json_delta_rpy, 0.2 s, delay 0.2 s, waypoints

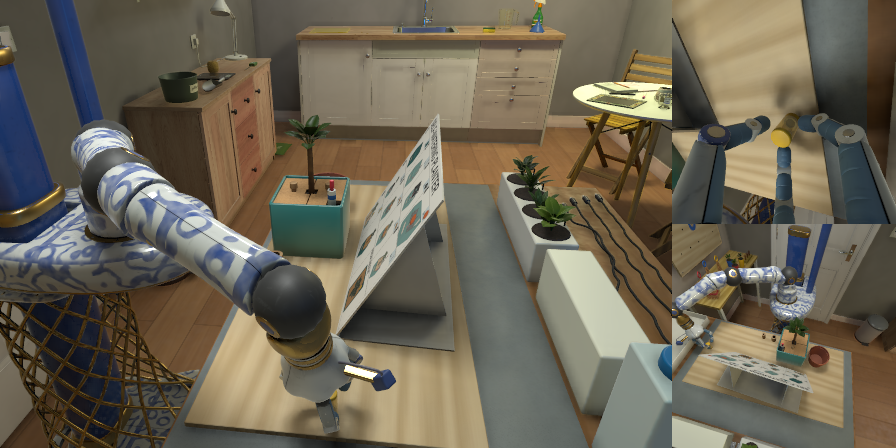R 546 -362 49, 9 35 -93, -69 -66 -31, 38, tips 0 -26 146, 23 13 147, -23 14 146. Base. Camera 623 -823 583, -11 87 -48, 99 12 -2

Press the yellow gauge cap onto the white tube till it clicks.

{"arm": {"position": {"x": 0.0, "y": 0.1, "z": 0.1}, "rotation": {"roll": 0.2, "pitch": -0.4, "yaw": -0.4}, "grip": 0.17, "thumb": {"thumb_x": 0.0, "thumb_y": 7.9, "thumb_z": 0.0}, "index": {"index_x": -7.8, "index_y": -4.7, "index_z": 0.1}, "middle": {"middle_x": 6.0, "middle_y": -3.6, "middle_z": 0.0}}, "base": {"forward": 0.0, "left": 0.1, "turn_left": 0.0}}
